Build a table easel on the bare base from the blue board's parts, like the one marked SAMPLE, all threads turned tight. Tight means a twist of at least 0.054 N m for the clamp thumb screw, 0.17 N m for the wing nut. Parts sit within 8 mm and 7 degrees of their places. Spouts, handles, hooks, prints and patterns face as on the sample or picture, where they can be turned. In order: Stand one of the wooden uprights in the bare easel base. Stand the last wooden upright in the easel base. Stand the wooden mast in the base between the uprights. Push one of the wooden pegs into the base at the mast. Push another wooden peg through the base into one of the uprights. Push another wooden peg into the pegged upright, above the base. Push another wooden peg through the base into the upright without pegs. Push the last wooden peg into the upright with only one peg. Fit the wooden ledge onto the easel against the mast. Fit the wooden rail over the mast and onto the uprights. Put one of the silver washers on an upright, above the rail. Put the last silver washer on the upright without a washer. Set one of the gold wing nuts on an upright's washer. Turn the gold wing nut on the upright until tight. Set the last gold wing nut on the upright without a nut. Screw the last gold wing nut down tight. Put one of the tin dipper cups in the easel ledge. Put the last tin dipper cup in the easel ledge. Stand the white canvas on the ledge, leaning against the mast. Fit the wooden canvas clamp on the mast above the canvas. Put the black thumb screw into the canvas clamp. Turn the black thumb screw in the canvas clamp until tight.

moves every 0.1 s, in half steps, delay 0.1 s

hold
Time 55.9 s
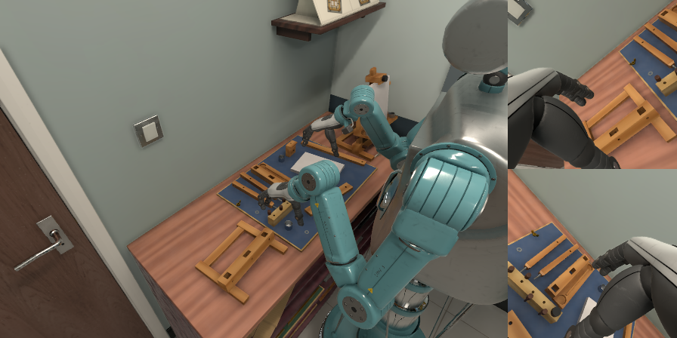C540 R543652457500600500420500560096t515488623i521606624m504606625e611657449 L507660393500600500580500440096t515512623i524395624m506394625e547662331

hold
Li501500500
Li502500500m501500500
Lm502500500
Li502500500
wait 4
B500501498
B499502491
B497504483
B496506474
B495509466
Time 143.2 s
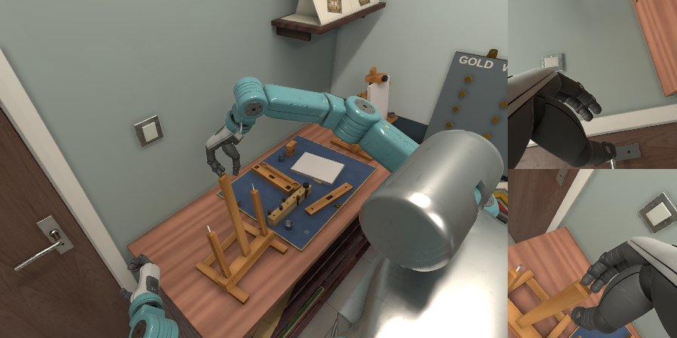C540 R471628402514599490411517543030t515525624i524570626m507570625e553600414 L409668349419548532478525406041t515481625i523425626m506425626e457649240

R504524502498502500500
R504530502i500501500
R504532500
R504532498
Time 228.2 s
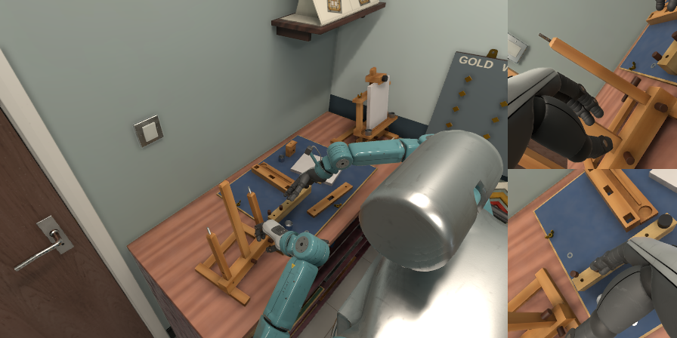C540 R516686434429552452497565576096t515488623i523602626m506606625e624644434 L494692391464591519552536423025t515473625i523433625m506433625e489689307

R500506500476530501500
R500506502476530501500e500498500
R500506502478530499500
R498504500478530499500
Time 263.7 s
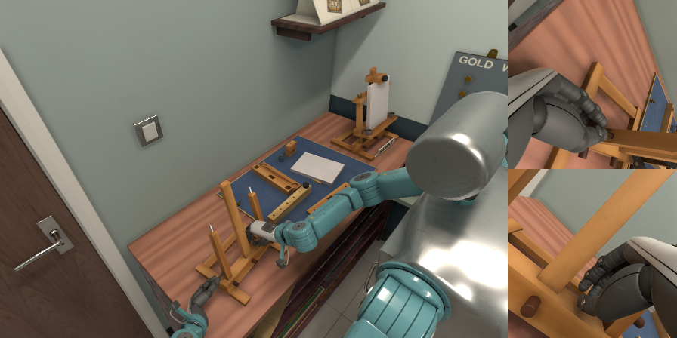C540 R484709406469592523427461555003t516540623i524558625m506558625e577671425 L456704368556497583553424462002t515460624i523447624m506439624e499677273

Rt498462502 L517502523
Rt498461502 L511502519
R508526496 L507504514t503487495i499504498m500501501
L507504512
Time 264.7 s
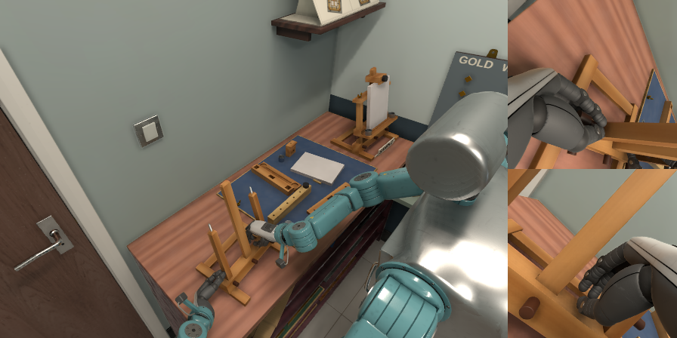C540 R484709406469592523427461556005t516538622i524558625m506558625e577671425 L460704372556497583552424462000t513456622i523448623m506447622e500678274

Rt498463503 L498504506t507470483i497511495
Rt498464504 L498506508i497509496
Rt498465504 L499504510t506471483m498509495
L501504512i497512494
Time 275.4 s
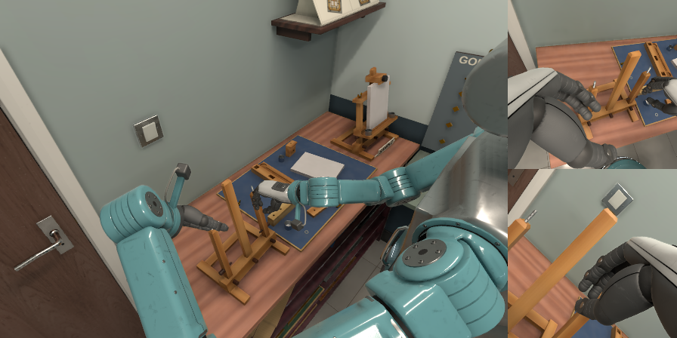C540 R493660399470593523426463555008t515535624i524558625m506558625e588651404 L468622353572566523564451441047t515484625i524422626m506423625e484614273

hold
hold
R500498502
hold
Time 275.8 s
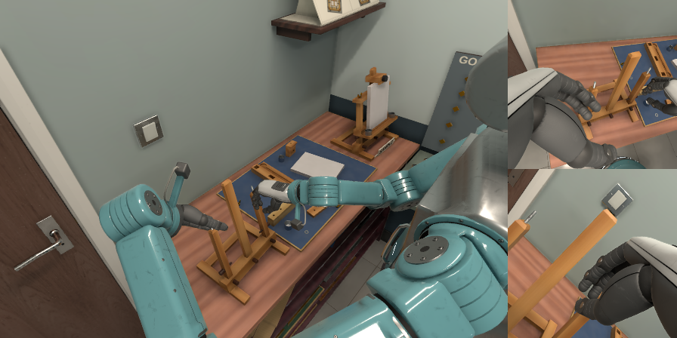C540 R493660399470593523426462555008t515535624i524558625m506558625e589651400 L468622353572566523564451441047t515484625i524422626m506423625e484613273

hold
Re493492518
Re490484535
Re492484531
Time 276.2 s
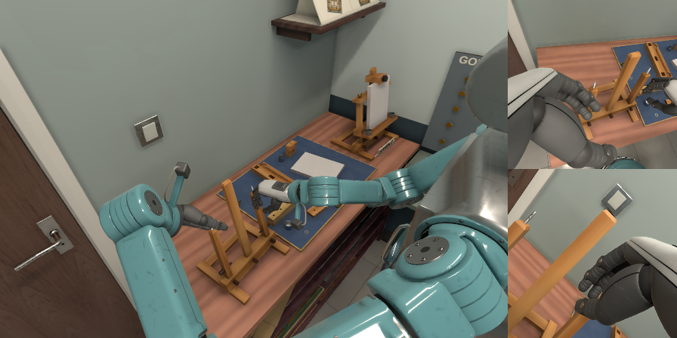C540 R493660399470593523426462555008t515535624i524558625m506558625e589650402 L468622353572566523564451441047t515484625i524422626m506423625e484613273

hold
hold
hold
hold
B501500498
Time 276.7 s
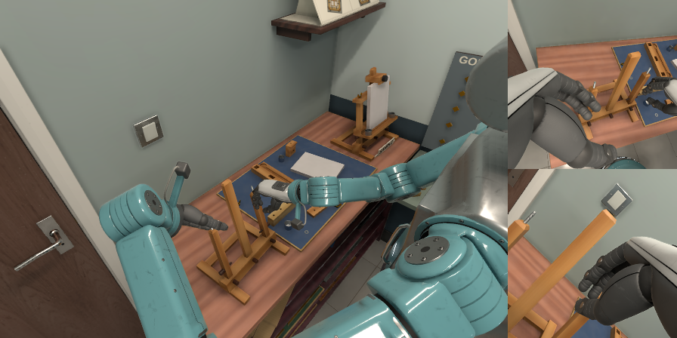C540 R493660399470593523426462555008t515535624i524558625m506558625e588648406 L468622353572566524564451441047t515484625i524422626m506423625e484613273

B504497489
B508492475
B513486461
B517482449
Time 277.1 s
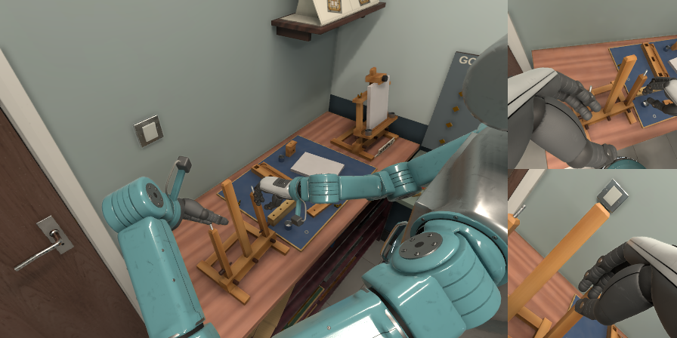C540 R495660404471593524428462558008t515535624i524558625m506558625e590648408 L468622359573565521562451439047t515484625i524422626m506423625e482613279

B520479439
B521476432
B522475429
B523475429
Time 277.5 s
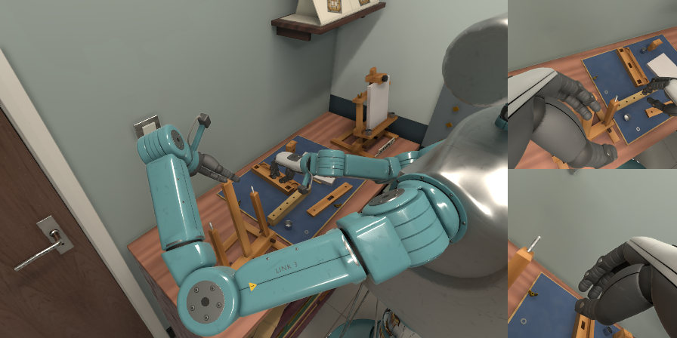C540 R509660435476593529439462570008t515535624i524558625m506558625e604648421 L475622395575565507550451429047t515484625i524422626m506423625e474613314

B522476431
L500500500 B520479437
B517482446
B513486458
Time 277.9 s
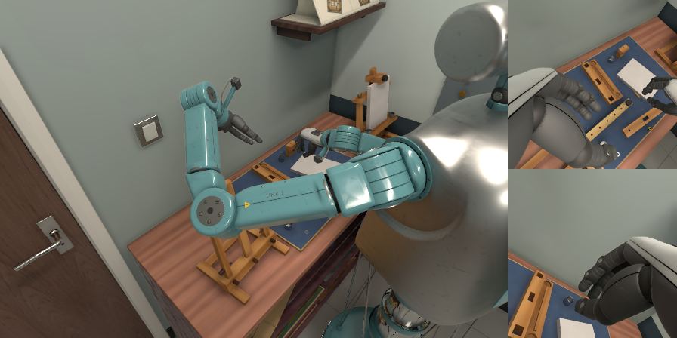C540 R533660466482593533455463581008t515535624i524558625m506558625e622648433 L491622435575566491534451420047t515484625i524422626m506423625e473613355

B509490471
B505495485
hold
hold
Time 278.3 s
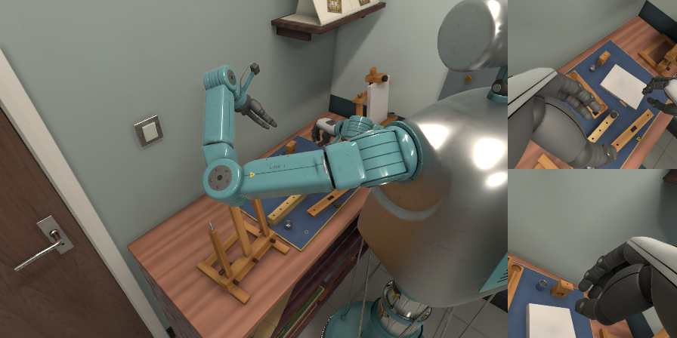C540 R546660479485593535463462585008t515535624i524558625m506558625e632648437 L501622451574566484526451417047t515484625i524422626m506423625e475613374

hold
hold
hold
hold
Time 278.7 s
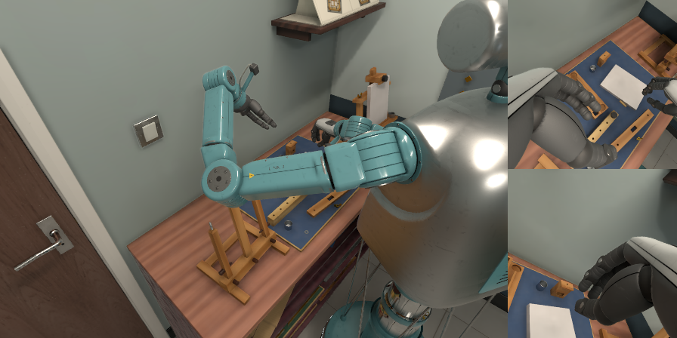C540 R545660478486593535463462585008t515535624i524558625m506558625e631648436 L501622450574566485526451417047t515484625i524422626m506423625e475613373

hold
R500480494504500502500e503492514 L504506504502504504500
R504460492510500503500e506482528 L511514511506506508500
R516456501510498503500e516480539 L517524521513512513500
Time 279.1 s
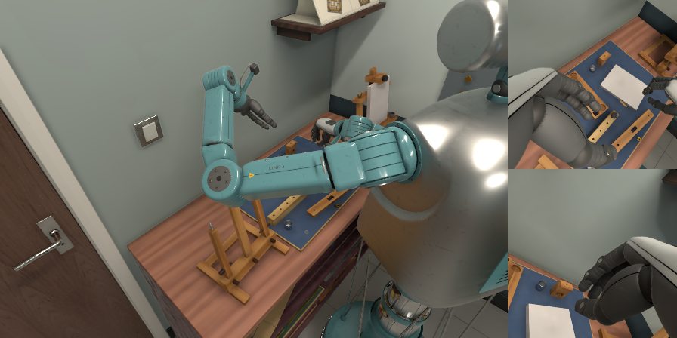C540 R545659478485592536463461585008t515535624i524558625m506558625e632648437 L501623451573566484526452416047t515484625i524422626m506423625e475613373

R525466511508498504500e526480540 L524534527519518519500
R519480511e520488527 L528542530521522523500
Re507494510 L530544532521522523500
L528544532523520523500
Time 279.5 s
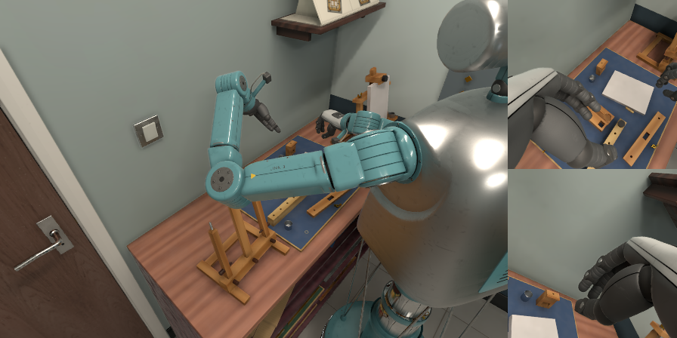C540 R549651479483589541464455582008t515535624i524558625m506558625e636644445 L505630456562577485520465408047t515484625i524422626m506423625e477617376

R500500500 L528544532524520525500
L530546532524522525500
L532546532522522525500
L530544532521522523500
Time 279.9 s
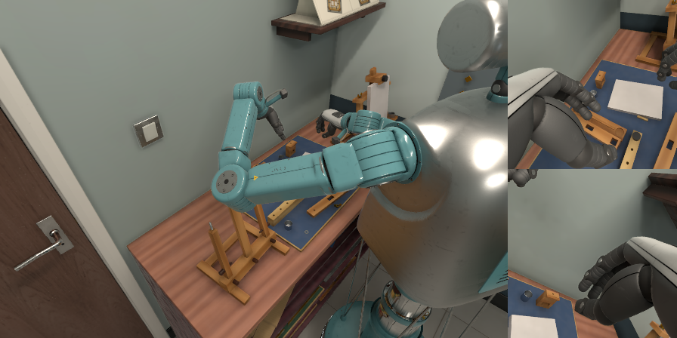C540 R549651479483589541464455582008t515535624i524558625m506558625e636644445 L511640463545589490510484402047t515484625i524422626m506423625e479622378

L528544530523522523500
L528546530523522523500
L530546530524520525500
L530546532524520525500
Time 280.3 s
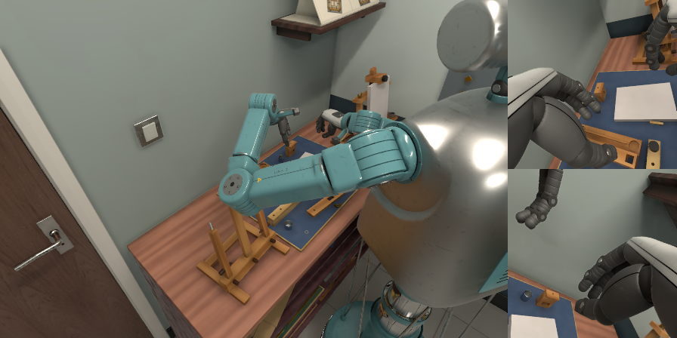C540 R549651479483589541464455582008t515535624i524558625m506558625e636644445 L516650470529596499495501400047t515484625i524422626m506423625e483628380

L528548530522522525500
L526550529521522523500
L522552529519522523500
L510562525515524523500
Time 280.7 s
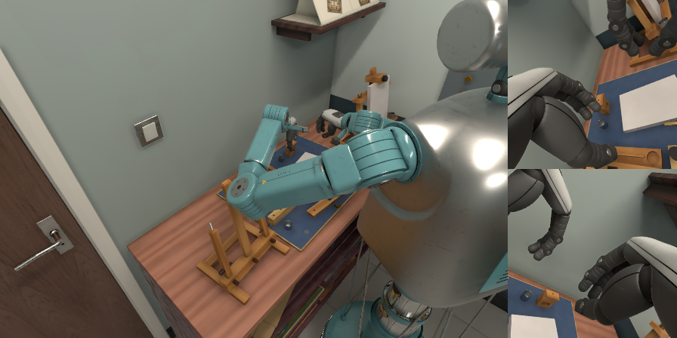C540 R549651479483589541464455582008t515535624i524558625m506558625e636644445 L522660477512599512477515404047t515484625i524422626m506423625e487633382

L497572524513528523500
L483586521507530522500
L473594518503532522500
L467598518501532522500
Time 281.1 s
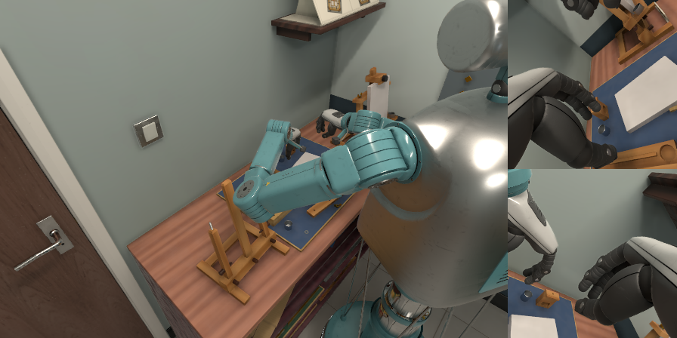C540 R549651479483589541464455582008t515535624i524558625m506558625e636644445 L521675483499598520456517412047t515484625i524422626m506423625e490637384

L465600516501532522500
L465600516501530522500
L467592514501530522500
L475570510499522516500
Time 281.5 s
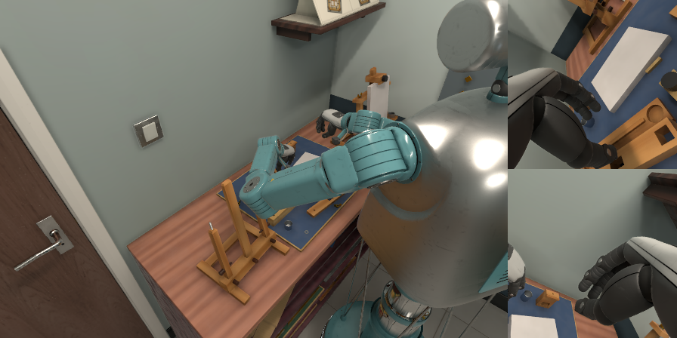C540 R549651479483589541464455582008t515535624i524558625m506558625e636644445 L514697487489597522435510425047t515484625i524422626m506423625e494639390

L482544507501514512500
L492522502500508506500
hold
L500500500
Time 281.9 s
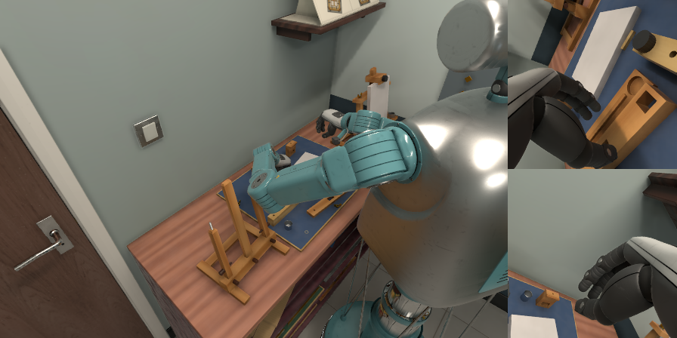C540 R549651479483589541464455582008t515535624i524558625m506558625e636644445 L509707488483596524426504433047t515484625i524422626m506423625e498641395

hold
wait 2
L500498500
L502498500
hold
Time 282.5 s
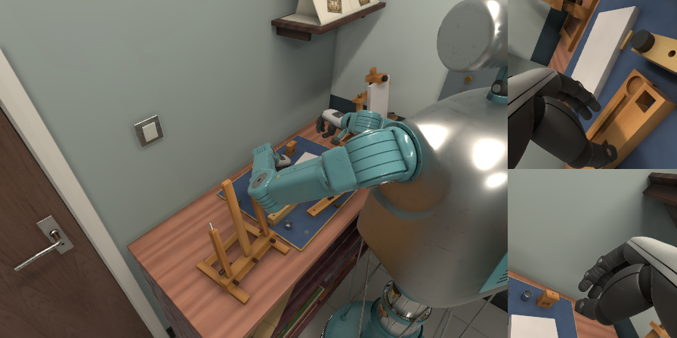C540 R549651479483589541464455582008t515535624i524558625m506558625e636644445 L509707488483596524426503433047t515484625i524422626m506423625e498641395

L500500498
hold
hold
L498510504
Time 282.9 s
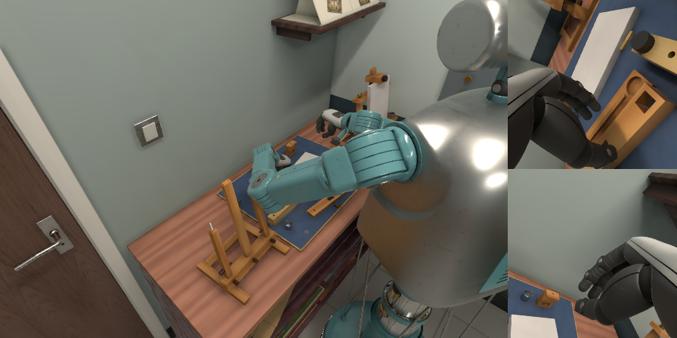C540 R549651479483589541464455582008t515535624i524558625m506558625e636644445 L510707488483596524426503433047t515484625i524422626m506423625e498641395

L496522506
L494530508
L492532508
L492530508
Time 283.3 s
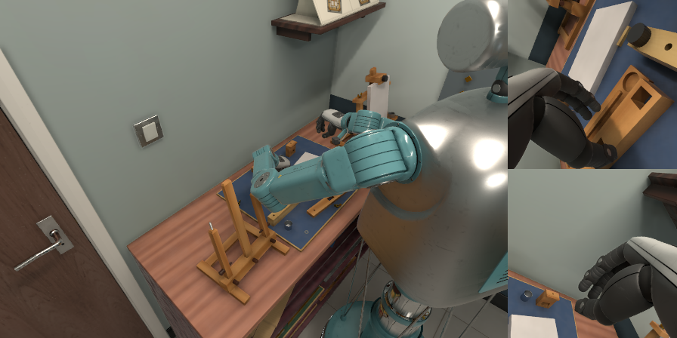C540 R549651479483589541464455582008t515535624i524558625m506558625e636644445 L509711489483596524426503433047t515484625i524422626m506423625e501642397

L494524506
L496516504
L498510502
hold
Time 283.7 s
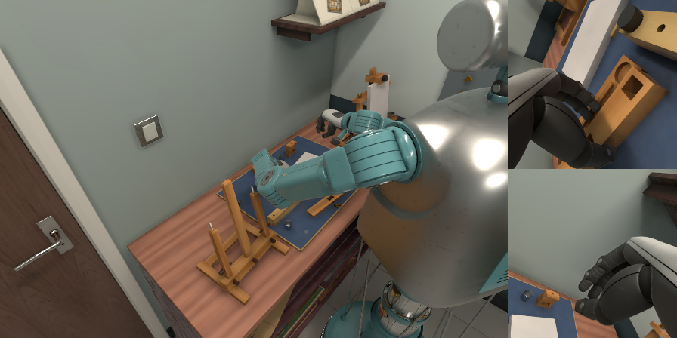C540 R549651479483589541464455582008t515535624i524558625m506558625e636644445 L508716490483596524426504433047t515484625i524422626m506423625e505643400

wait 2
Li500501499
Lt500495500i500506500m500505500
hold
Lt500495500
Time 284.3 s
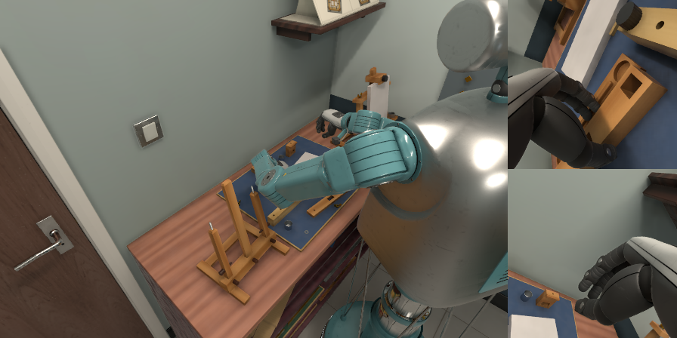C540 R549651479483589541464455582008t515535624i524558625m506558625e636644445 L508717490483596524426504433043t515482625i524424625m506425625e505643401

Lt500495500i500506500m500505500
Lt500501500i500506500m500505500
Li500507500
Li500507500m501500500
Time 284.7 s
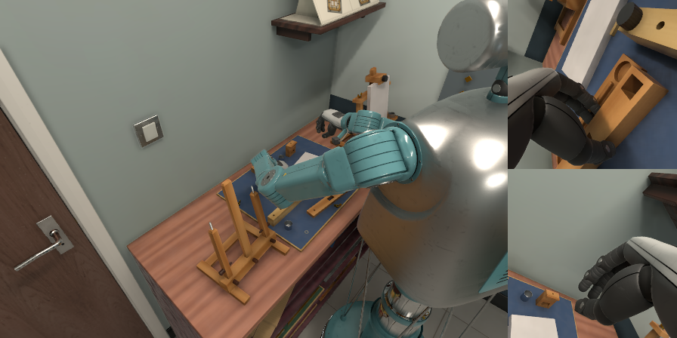C540 R549651479483589541464455582008t515535624i524558625m506558625e636644445 L508716490483596524426504433035t515480625i524430626m506430625e505643401

Li500507500
Li500508499
Li500506499m500499500
Lt501488498i500506498m499505499
